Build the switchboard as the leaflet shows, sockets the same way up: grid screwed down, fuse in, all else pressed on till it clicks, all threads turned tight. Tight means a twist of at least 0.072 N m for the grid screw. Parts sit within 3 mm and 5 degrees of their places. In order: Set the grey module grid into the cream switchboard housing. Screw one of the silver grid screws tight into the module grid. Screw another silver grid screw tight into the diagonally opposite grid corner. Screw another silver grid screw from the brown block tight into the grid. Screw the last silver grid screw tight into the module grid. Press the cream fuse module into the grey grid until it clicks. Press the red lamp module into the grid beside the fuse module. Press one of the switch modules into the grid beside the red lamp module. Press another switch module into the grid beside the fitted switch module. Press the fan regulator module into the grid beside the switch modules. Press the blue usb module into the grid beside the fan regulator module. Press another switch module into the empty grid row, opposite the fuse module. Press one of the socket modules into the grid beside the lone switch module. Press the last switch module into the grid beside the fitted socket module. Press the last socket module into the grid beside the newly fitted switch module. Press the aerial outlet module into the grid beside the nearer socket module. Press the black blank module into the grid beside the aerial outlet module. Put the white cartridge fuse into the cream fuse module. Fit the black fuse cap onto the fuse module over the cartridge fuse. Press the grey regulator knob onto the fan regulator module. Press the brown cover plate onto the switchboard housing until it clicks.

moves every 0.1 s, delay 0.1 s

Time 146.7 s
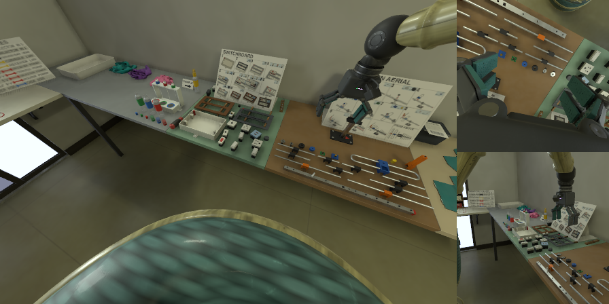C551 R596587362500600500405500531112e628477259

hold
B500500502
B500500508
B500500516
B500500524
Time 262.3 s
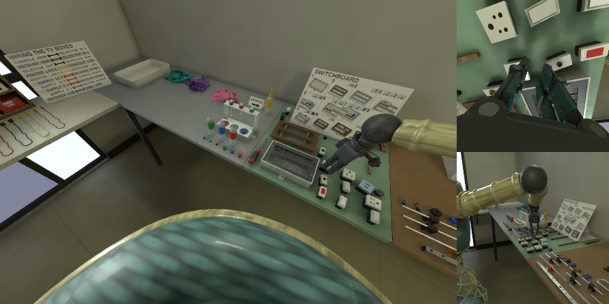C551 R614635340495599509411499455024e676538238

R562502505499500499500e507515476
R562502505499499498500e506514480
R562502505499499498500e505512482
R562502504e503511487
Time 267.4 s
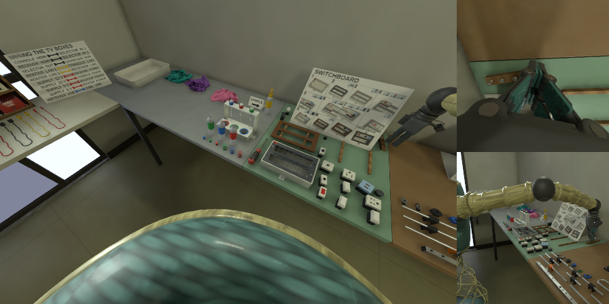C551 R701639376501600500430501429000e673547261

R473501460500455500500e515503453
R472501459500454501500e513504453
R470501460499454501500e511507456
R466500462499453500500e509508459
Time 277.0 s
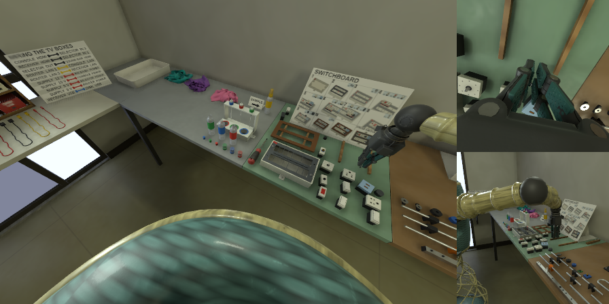C551 R640636349500600500590500457008e677545241

R435492506499470501500e490487532
R436491506500470501500e488487534
R438492505500471501500e487486534
R444493505500474501500e486488534
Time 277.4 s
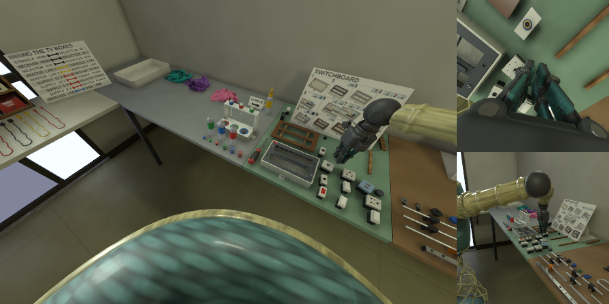C551 R613632351501600500600499500008e672538255

R453495504499478500500e487491530
R467500503499485501500
R481507502500492501500
R492510501500496501500
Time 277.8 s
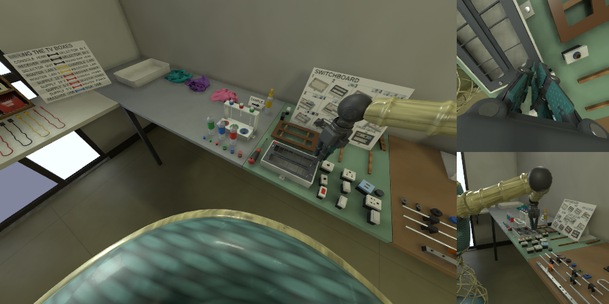C551 R596631352500600499596500528008e668536265

R497510500
R499507501
hold
R500500500
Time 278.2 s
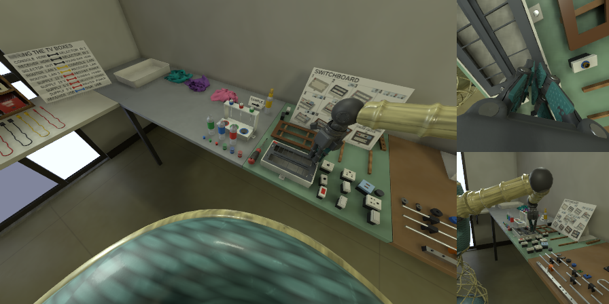C551 R595634353500600499595500530008e668537266

hold
hold
R498501500
R498503500501500500500
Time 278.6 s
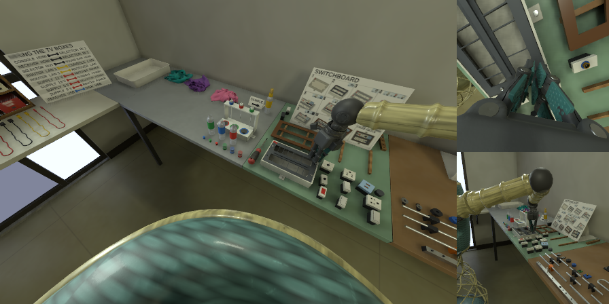C551 R595634353500600499595500530008e668537267

R499504500
R500505500
R500505500
R500504500
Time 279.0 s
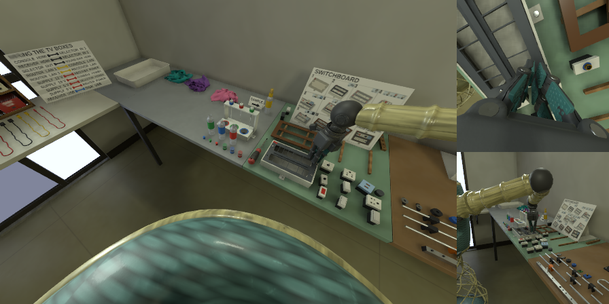C551 R595636353500600500595500530008e668538267

R500502499
hold
hold
R500500500
